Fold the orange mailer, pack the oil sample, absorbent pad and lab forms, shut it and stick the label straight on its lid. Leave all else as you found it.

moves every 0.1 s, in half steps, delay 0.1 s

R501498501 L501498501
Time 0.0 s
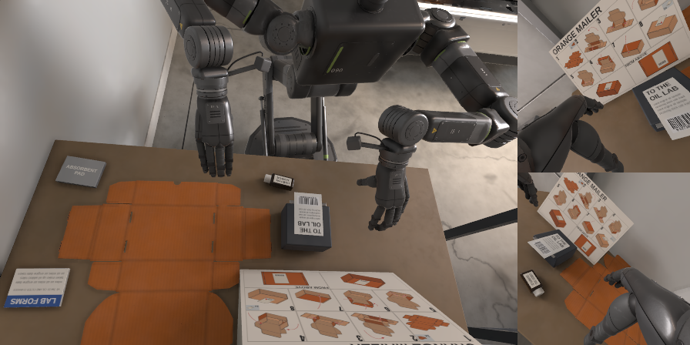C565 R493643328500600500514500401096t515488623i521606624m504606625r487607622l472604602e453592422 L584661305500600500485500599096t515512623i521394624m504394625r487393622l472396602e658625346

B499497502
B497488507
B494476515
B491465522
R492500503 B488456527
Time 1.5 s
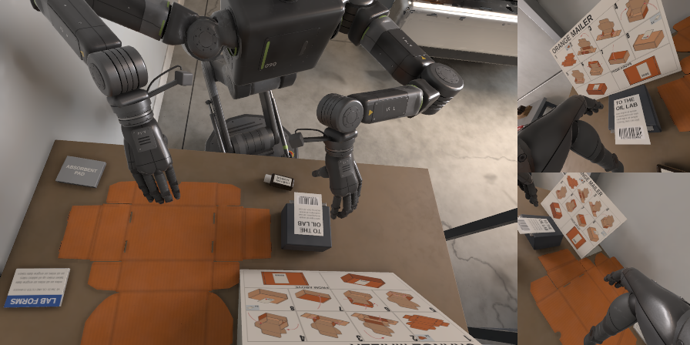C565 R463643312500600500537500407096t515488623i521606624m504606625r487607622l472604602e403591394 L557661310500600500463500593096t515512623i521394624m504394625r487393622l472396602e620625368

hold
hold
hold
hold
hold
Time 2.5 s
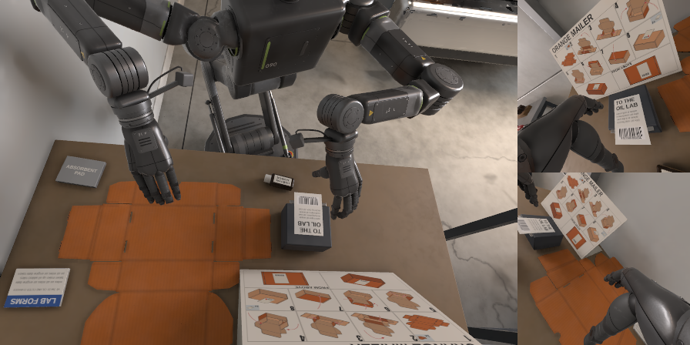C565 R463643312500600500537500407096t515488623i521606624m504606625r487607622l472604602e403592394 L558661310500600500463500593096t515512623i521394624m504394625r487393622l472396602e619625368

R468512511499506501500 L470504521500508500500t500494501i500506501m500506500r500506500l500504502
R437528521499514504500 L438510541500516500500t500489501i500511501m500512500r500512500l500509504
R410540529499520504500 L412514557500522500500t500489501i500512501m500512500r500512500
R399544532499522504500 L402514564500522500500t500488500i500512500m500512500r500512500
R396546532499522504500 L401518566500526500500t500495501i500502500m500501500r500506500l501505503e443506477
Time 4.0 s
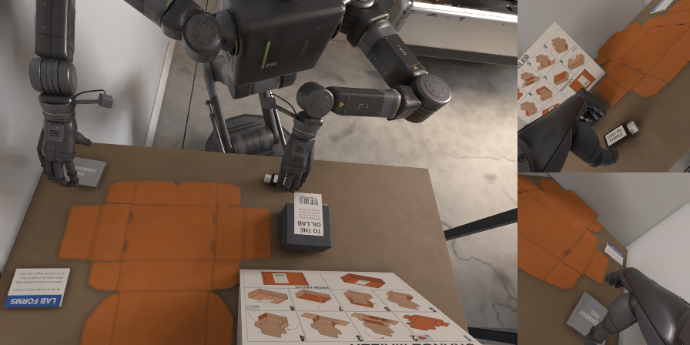C565 R397674330491600501489500401096t515488623i521606624m504606625r487607622l472604602e407594425 L534674330500600500522500598066t515494624i521413626m504412625r488412622l473413610e618633367

R480506506
hold
R503496500
hold
hold
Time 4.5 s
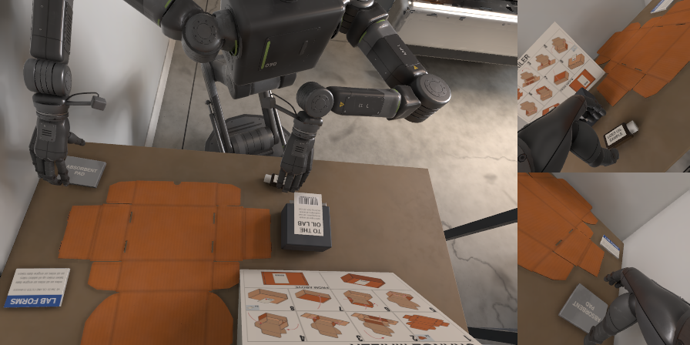C565 R394675331490599501488500401096t515488623i521606624m504606625r487607622l472604602e407594425 L534674330500600500522500598066t515494624i521413626m504412625r488412622l473413610e618633367

hold
R504496498
hold
hold
hold
R500524500 L496506504492504503500t500496500i500502500m500503500r500503500l499499499
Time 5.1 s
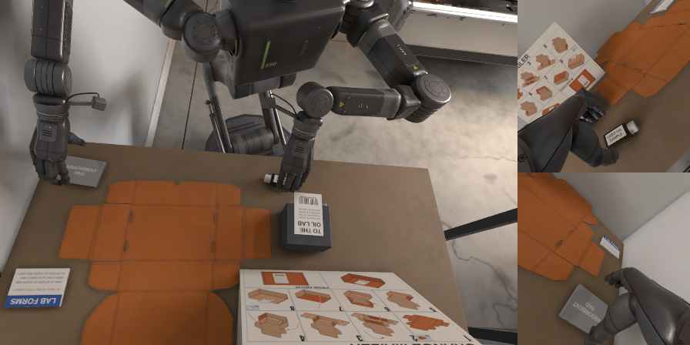C565 R394675331490599501488500401096t515488623i521606624m504606625r487607622l472604602e407594425 L534674330500600500522500598066t515494624i521413626m504412625r488412622l473413610e618633367

R500550500 L490514510482506505500t500494500i500504500m500505500r500505500l499501499
R500562500 L486526515476508508500m500505500r500505500l499501499
R499556499 L486534515476506508500i500504500m500504500r500504500l499499499e503530506
R500546500 L492546509485504505500t500493500i500503500m500502500l499499498
R501536501 L496552502t500499500i500502500l499494498
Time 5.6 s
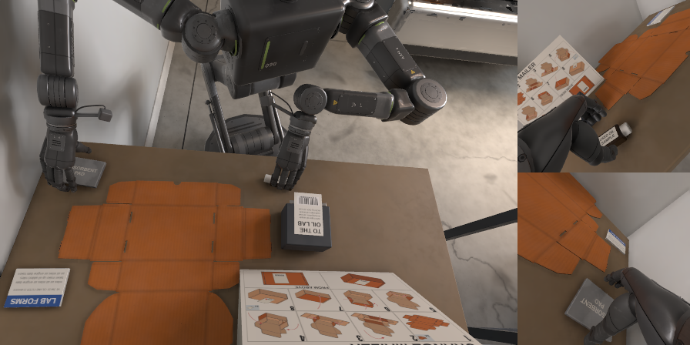C565 R394687331490599501488500401096t515488623i521606624m504606625r487607622l472604602e404598422 L531680331496599485526516595055t515488624i521418626m504418625r488417622l473417611e620638369

R501520501 L500550497t500501500l501504499
L501542499l500500499
L503524500
hold
hold
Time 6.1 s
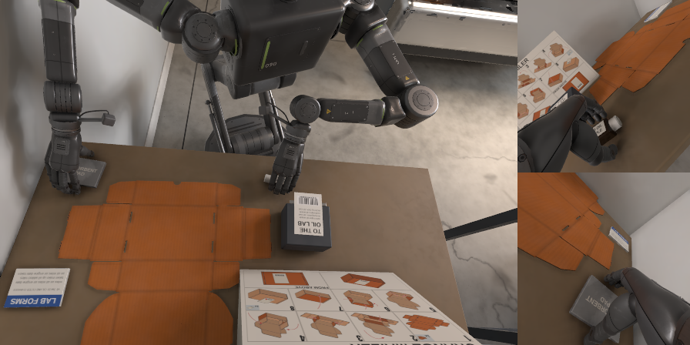C565 R394691331490599501488499401096t515488623i521606624m504606625r487607622l472604602e402601421 L531689331495598483526517595054t515487624i521419626m504418625r488418622l473416609e619645370

hold
Rt500505501i500495501m500494500r500495500l500496502 Lt500494501i500506500m500506500r500506500l500506500
Rt500511501i500489501m500489500r500489500l500492504 Lt500489501i500511500m500511500r500511500l500512500
Rt500511501i500488501m500488500r500488500l500492504 Lt500488501i500512500m500512500r500512500l500513500
Rt500513500i500488500m500488500r500488500 Lt500489500i500512500m500512500r500512500l500511500
Rt500503500i500498500m500499500r500494500l501495502 Lt500495500i500506500m500505500r500505500l500505500
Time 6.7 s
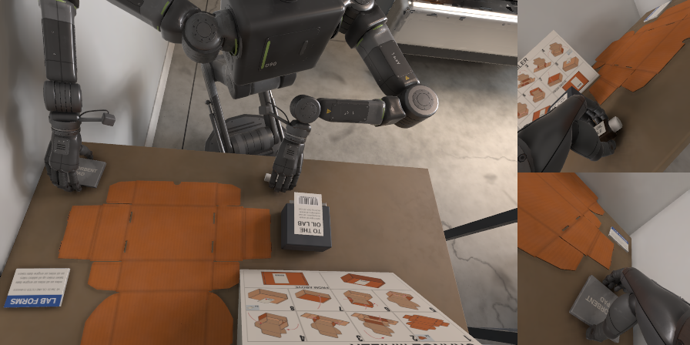C565 R393691331490599501488499401079t515500624i521594625m504594625r488594622l472596606e402601421 L531689331495599484526517595033t515478625i521431626m504431626r488430622l472430609e619645370

R503500500503500500500t500509501i500495501m500498500r500495500l501494502 Lt500498499i500502499m500500499r500506500l500505500
Rt500514501i500493501m500497500 Lt500492498i500503499m500500499r500501500l500504500
Rt500516501i500492501r500498500 Lt500486497i500506498m500502499r500502499
R501502499t500514500i500491500m500496500l500499501 Lt501483496i500508498m500504499r500502499l500501500
Lm500503499
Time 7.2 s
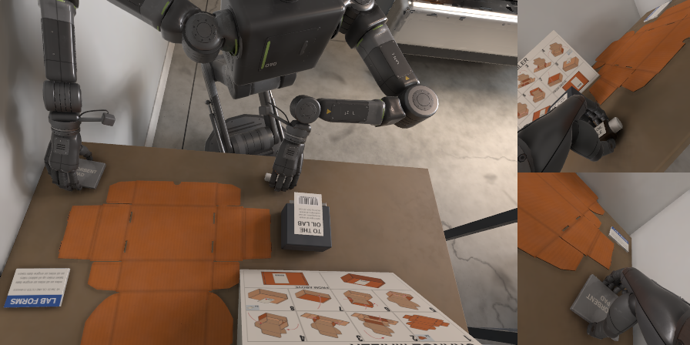C565 R394691331490599501488500401075t516503625i521593626m504593625r487591622l473590608e402600420 L531689331495599484526517595031t516478625i521432625m504432625r487433622l472434609e619645370

Rm500495500 Li500508498m500503499
Ri500491501r500497500l500499500 Lt500485497
hold
Ll501501500
hold
R503498500 L503498503
R503476500 L508486515
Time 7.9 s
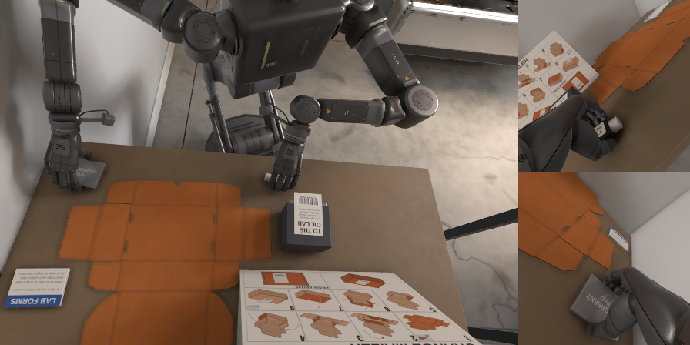C565 R393691331490599501488500401074t516503625i521593625m504593625r487591621l473590609e402600420 L531689331495599483526517595030t516477624i521432625m504432625r487433622l473434609e619645370

R501452496t499514500e512474505 L517470529
R500438470 L544464538499498501500e540474518
R499444442500496500500 L572470537499496501500
R497464412 L595482518500492500500
R495484394500494500500 L607490496501490499500
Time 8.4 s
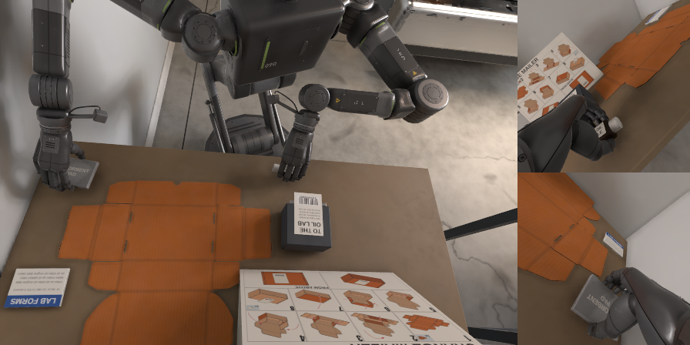C565 R393681326490599502489500401074t515503625i521592626m504593625r487590621l473590609e403597418 L538684338495598483525518595030t516477625i521432625m504432625r487433622l473434609e627641374

R494496386500494500500 L614496483501490499500t499485496e584482578
R493496387499494501500 L611498483500490500500e577480582
R493494390499496501500 L601500485500490500500
R493494390499496501500 L590504488500492500500
R493496387499494501500 L575514490
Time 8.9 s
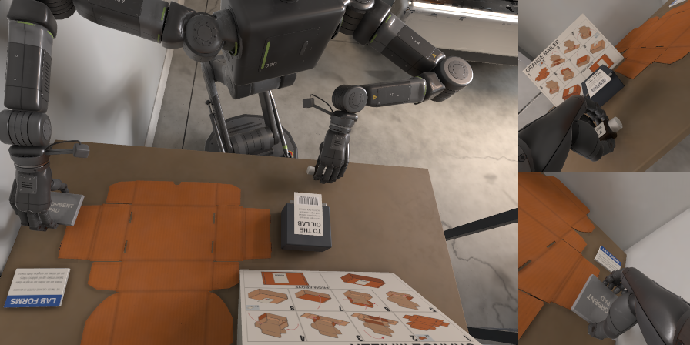C565 R391679296490599502494501400074t515503625i521592626m504593625r487590621l473590609e397608392 L566683335497598483516518597030t516477624i521432625m504432625r487433622l473434609e649638396

R493496387497494500500 L559522492
R493494387497494500500 L537528496
R492494389499494501500 L517526499
R490496396 L504516501
R492502405499496501500 L501506501
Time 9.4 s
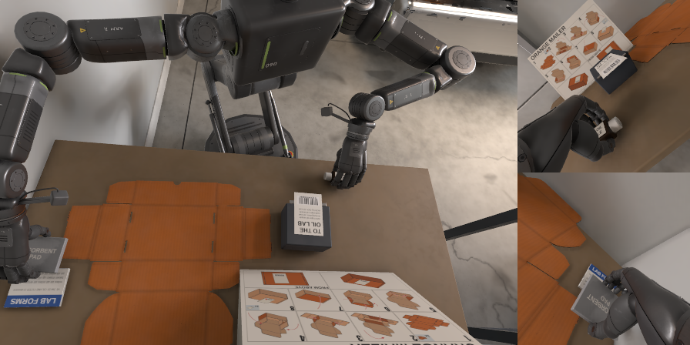C565 R389678268491600501499501400074t515503625i521592626m504593625r487590621l473590609e401626367 L577689334497598483515517597030t516477624i521432625m504432625r487433622l473434609e652640404

R496522434
R500540462
R498544487
R497536497
R499522501499498501500
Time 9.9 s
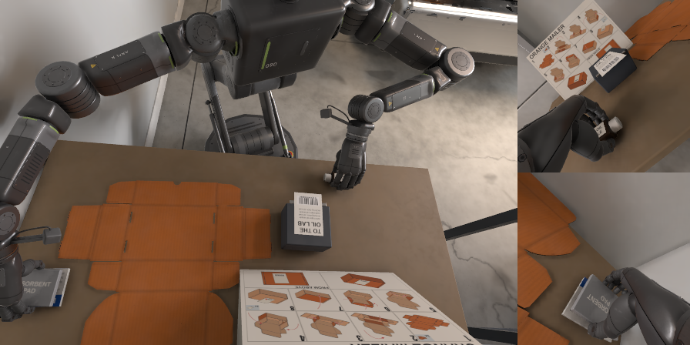C565 R389687256490600500500500400074t515503625i521592626m504593625r487590621l473590609e406634356 L577689334497598483515517597030t516477624i521432625m504432625r487433622l473434609e652640404

Lt498485497m500504499l499501500
hold
hold
hold
L501498501
R502496504 L501496501
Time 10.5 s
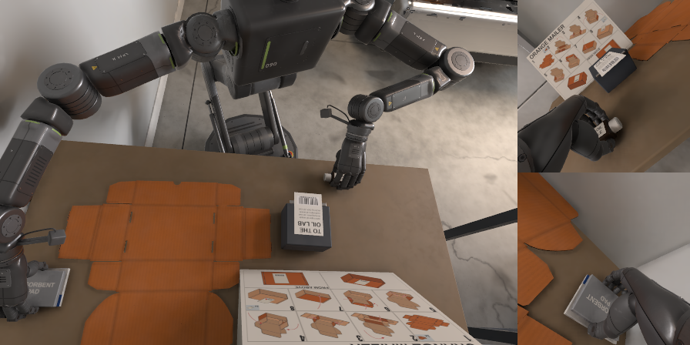C565 R388689255490599500501500400074t515503625i521592626m504593625r487590621l473590609e407635356 L577689334497598483515517597030t515477625i521432625m504432625r487433622l472434609e652640403

hold
hold
R500496503
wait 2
Rt500507500i500496500m500498500r500499500 Lt499492498i500504499m500502499r500501500
Rt499500500i499500500m500499500r500500501 Lt501500500i500501500m500501500r500501500l500500501
Rt500499500i500501500m500501500r500501500l500501500 Lt500501500i500499500m500499500r500499500l500499500
Rt500499500i500502500m500502500r500502500 Lt500501500i500498500m500498500r500498500l500498500
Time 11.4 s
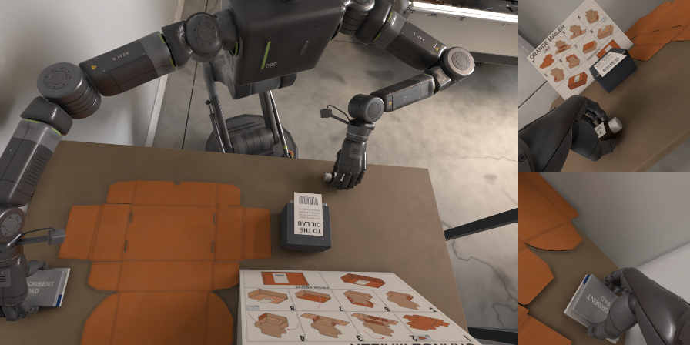C565 R388688256490599500501500400076t515502624i521593625m504593625r487590621l473590609e406634356 L577689334497598483515517597031t515478625i521432625m504432625r487432622l472434610e652640404

Rt500499500i500502500m500503500r500503500l500501500 Lt500501500i500497500m500497500r500497500l500498499
Rt500498500i500503500m500503500r500503500l500503499 Lt500502500i500497500m500497500r500496500l500496500
Rt500492500i500507500m500507500r500510500l500509496 Lt500507500i500491500m500491500r500490500l500488500
Ri500505500l500509496 Lt500505500l500488500
Ri500503500l500508496
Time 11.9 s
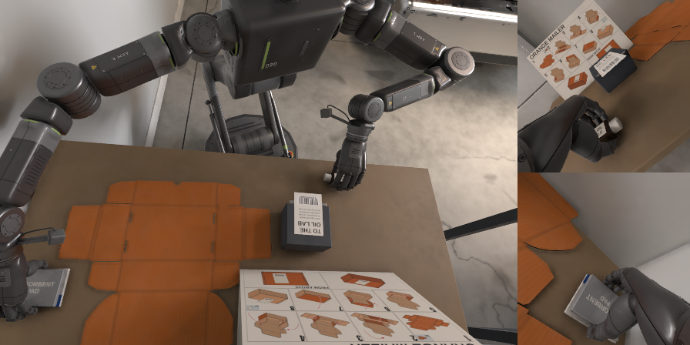C565 R388689256490599500501500400085t514498625i521598625m504597626r487595622l472594608e406635356 L577689334497598483515517597040t515482625i521427626m504428625r487427622l472428610e652640404

hold
Rl500502499
Ll500499500
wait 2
R503494503
L503496503
R500494503
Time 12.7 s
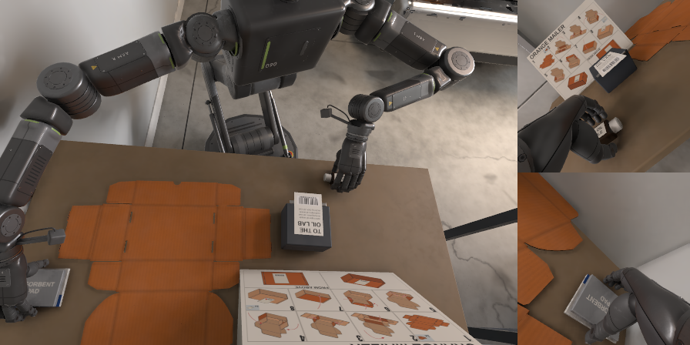C565 R388688256490599500501500400094t514493624i521601625m504601626r487602622l472601604e406634356 L577689334497598483515517597049t515485625i521421625m504422625r487421622l472419609e652640404

hold
hold
hold
R503462503t501497499i500503499m500503500r500503500l499502499 L499464501t500502500i500498500m500497500r500497500l500497500e500474492
R507430504t501495499i500505499m500505500r500505500l499503498 L501430501500498500500t500508500i500492500m500492500r500492500l501495500e501454490
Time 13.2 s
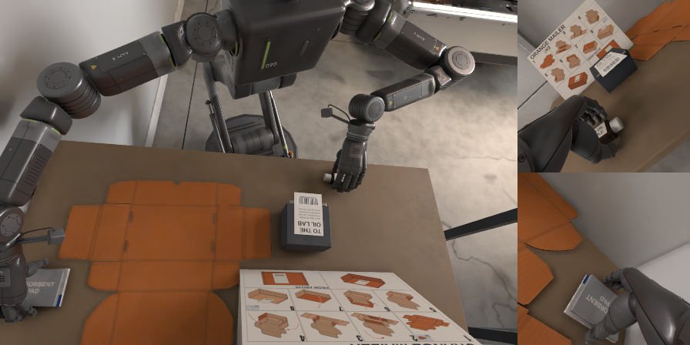C565 R388687256490599500501500400095t515492624i521601625m504602626r487602622l472601604e406634356 L577687334497599483515517597049t515485625i521421625m504421625r487420622l472418609e653639404

R529414507499498499500 L521414501499490499500e510448504
R557428515499494499500 L550428502499480499500e516460523
R584452521497492497500 L576454500497470500500l500499500e518476539
R603476525496490496500 L589478498496464502500l499498500e520490546
R611494527496488496500 L586494498496464502500
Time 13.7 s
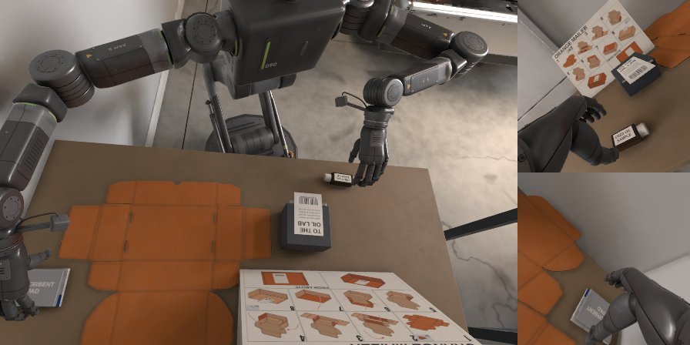C565 R403672259491600497506498400096t515488623i521606624m504606626r487607622l472601604e403629362 L589673333500598481497519598064t515493625i521414626m504414625r487413622l473413609e656630410

R614496527496488496500 L578496499497468500500l499498500
R613496526496488496500 L550496500499480499500l500499500
R611494524496488496500
R611496527496488496500
R613494526496488496500
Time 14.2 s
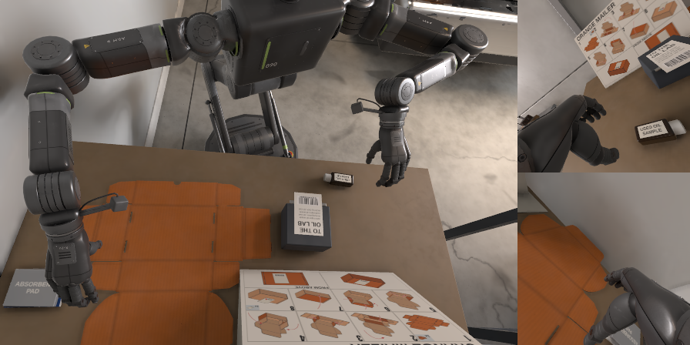C565 R431672265494600493516494401096t515488623i521606624m504606626r487607622l472601604e401626366 L600672333504598480483520596065t515493625i521414626m504414625r487413622l473411609e658631415

R611494527496488496500
R611494524497488494500
R613494526497488494500 L501498501
R611494524496488496500
R611494527496488496500
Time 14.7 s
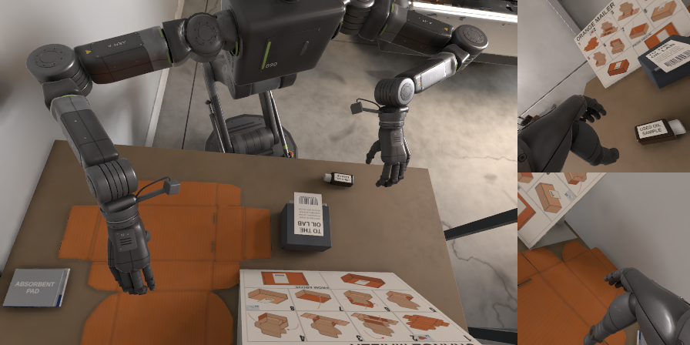C565 R458671271499599489525490404096t515488623i521606624m504606626r487607622l472601604e403630361 L600672333504598480483520596065t515493625i521414626m504414625r487413622l473411609e658631415

R611494527496488496500e521522462
R613494526497488494500
R610494526497488494500
R610496526497488494500
R610494526496490496500
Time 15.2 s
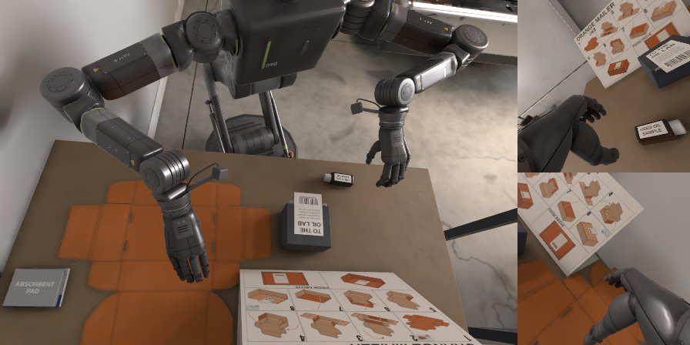C565 R486670277504599486534485407096t515488623i521606624m504606626r487607622l472601604e410637350 L600672333504598480483520596065t515493625i521414626m504414625r487413622l473411609e658631415

R601494523496490496500
R587494521497490497500e541520456
R553496514
R520496508499498499500
hold
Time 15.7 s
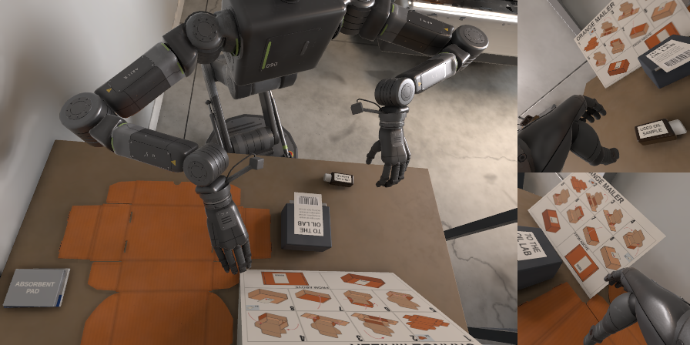C565 R503670281507599484539483410096t515488623i521606624m504606626r487607622l472601604e418641342 L600673333504598480483520596065t515493625i521414626m504414625r487413622l473411609e658631415

hold
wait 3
R499498501
hold
R499498501
hold
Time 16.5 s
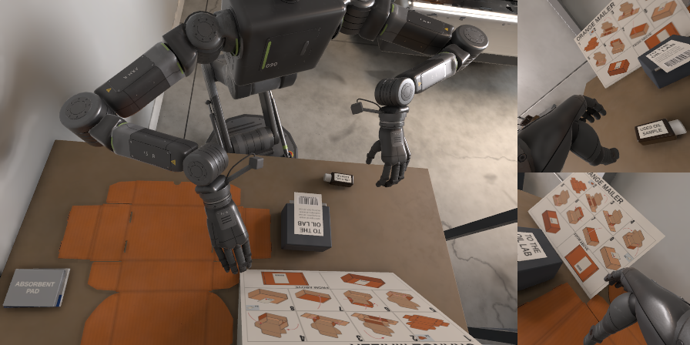C565 R503670280507598484539482410096t515488623i521606624m504606626r487607622l472601604e418641342 L600672333504598480483520596065t515493625i521414626m504414625r487413622l473411609e658631415

hold
R500492503 L500492503e499508501
R500476503e506500503 L500478503e496518504
R500458503e509494505 L499458504497500500500e489518509
R500442503e513488507 L499444504e485512510
R500436503e514478505 L500438503e482504508
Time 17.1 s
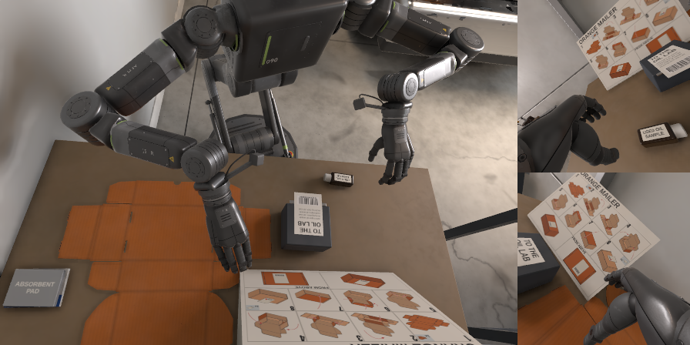C565 R503663281508598484539482410096t515488623i521606624m504606626r487607622l472601604e419639343 L600665333504598479483521596065t515493625i521414626m504414625r487413622l473411609e656633416

R500444503e514476505 L501446501e483498506
R501450501e513476507 L503450500e482496505
R500458500e512476508 L501456501e482494505
R501460501e513480507 L500460500e479498505
R501470501e513484509 L500470500500500500500e478504506
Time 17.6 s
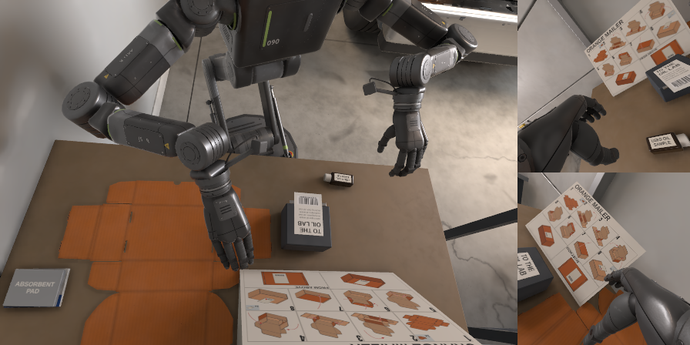C565 R503651281507598484539482410096t515488623i521606624m504606626r487607622l472601604e423634344 L600653333504598479483521596065t515493625i521414626m504414625r487413622l473411609e652632418

R501486501e512496508 Le478518506
Re506504505 L501496501
hold
L501498501500500500500
hold
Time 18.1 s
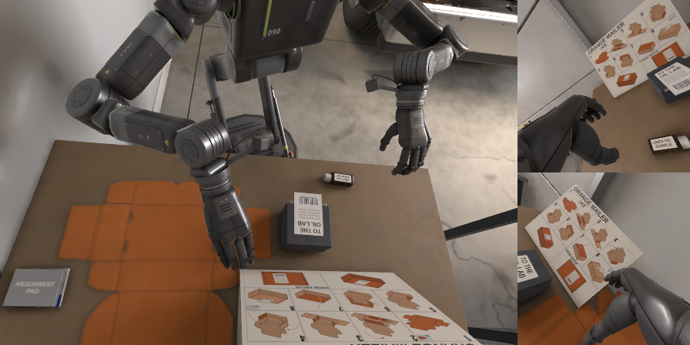C565 R503649280507598484539483410096t515488623i521606624m504606626r487607622l472601604e424634345 L600652333504598479483521596065t515493625i521414626m504414625r487413622l473411609e649635418

hold
B499500498
B497502491
B493504479
L500496506500500500500 B489506467
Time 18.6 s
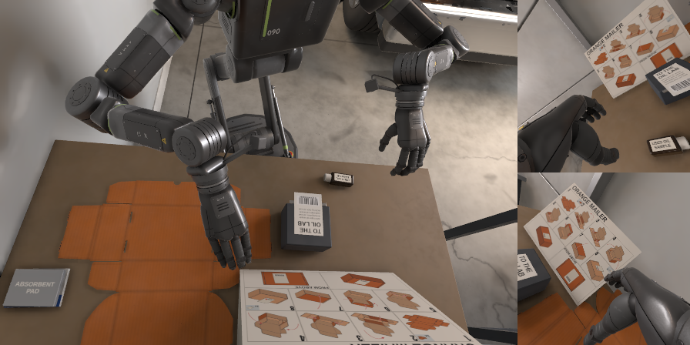C565 R499650282507598484537483409096t515488623i521606624m504606626r487607622l472601604e422634350 L598652332503598480486521597065t515493625i521414626m504414625r487413622l473411609e649635417

B485508456
B482511447
B479513438
B477514430
B476515427
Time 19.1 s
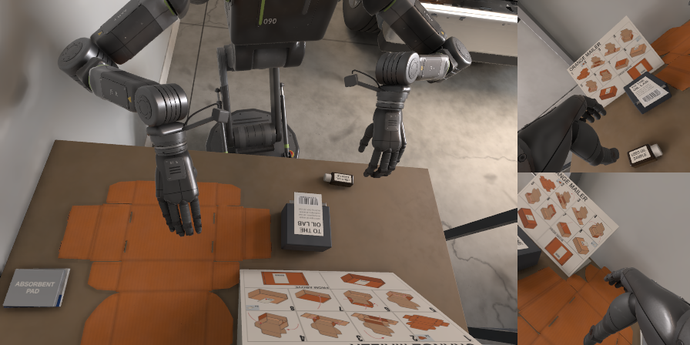C565 R474649299504598483520483404096t515488623i521606624m504606626r487607622l472601604e412633375 L580652330499598479503521598065t515493625i521414626m504414625r487413622l473411609e647635406

B475516424
B474516421
B474516420
B474516422
B475515425
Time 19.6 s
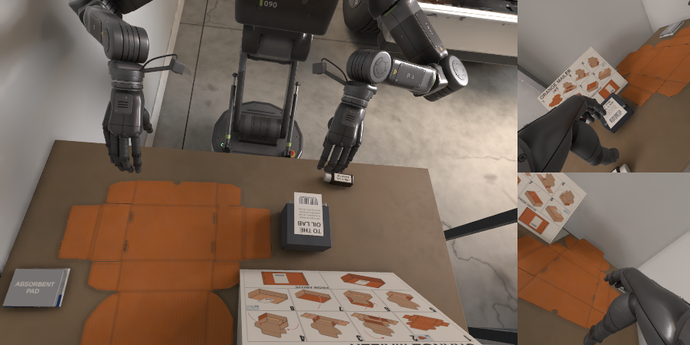C565 R443649334499598482492482402096t515488623i521606624m504606626r487607622l472601604e405634423 L553652334494598481531521593065t515493625i521414626m504414625r487413622l473411609e638635387

B477514431
B480512439
B482511447
B486508458
B489506467
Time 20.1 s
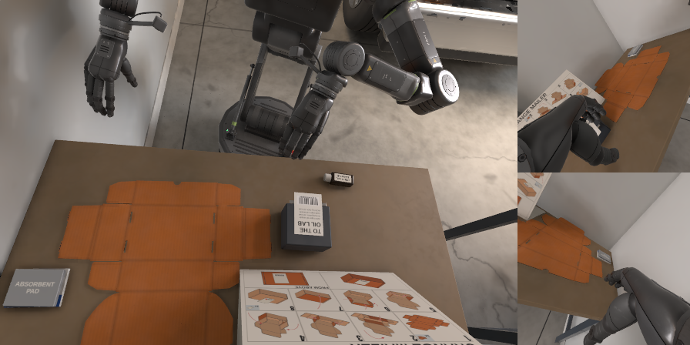C565 R425649370495598483468482407096t515488623i521606624m504606626r487607622l472601604e411634471 L532652343489598483552521583065t515493625i521414626m504414625r487413622l473411609e626635373

B493504479
hold
hold
hold
hold
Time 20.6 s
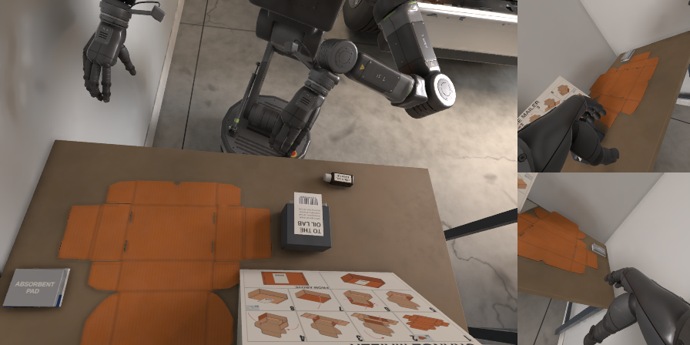C565 R423649375494598483465482408096t515488623i521606624m504606626r487607622l472601604e412634477 L529652344488598483555521581065t515493625i521414626m504414625r487413622l473411609e624635371

hold
hold
R520510475499498501500 L506514503493490505500
R538522448497496503500 L507532504488480508500
R552534423497492503500 L510546507483474509500
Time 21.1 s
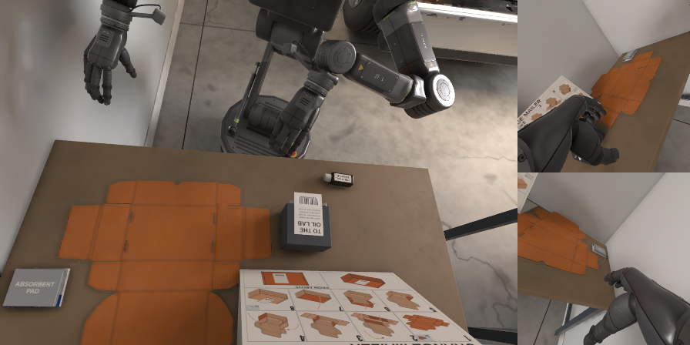C565 R425651373494598483466482408096t515488623i521606624m504606626r487607622l472601604e413634475 L529653345488597480552524582065t515493625i521414626m504414625r487413622l473411609e624635371

R556534416494492503500 L510548504481470509500
R558538414494492503500 L510548504479470508500
R559538416494494503500 L509546508479472508500
R559538416494492503500 L507536507483478506500
R558538417494492503500 L506524505489484506500
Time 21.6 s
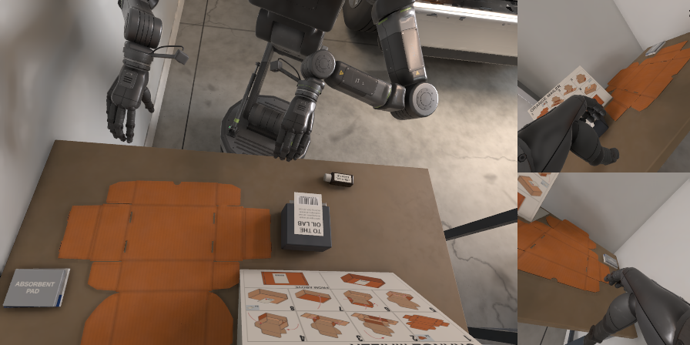C565 R440661349493598479473478406096t515488623i521606624m504606626r487607622l472601604e424645453 L532666345488591460528541587065t515493625i521414626m504414625r487413622l473411609e622649378

R558538417494492503500 L504510501
R558536417494494503500
R556536416494494503500e553506434
R556536416494492503500
R558538414494492503500 L500498503499500499500
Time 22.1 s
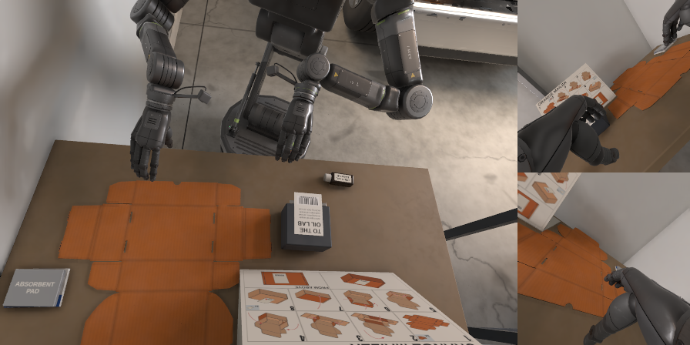C565 R453670330492597476478474406096t515488623i521606624m504606626r487607622l472601604e434648440 L532667345488590458524544587065t515493625i521414626m504414625r487413622l473411609e622650379

R556538419496492502500
R550534426496494502500 L500498503500500500500
R542526438496494502500
R526516464
hold
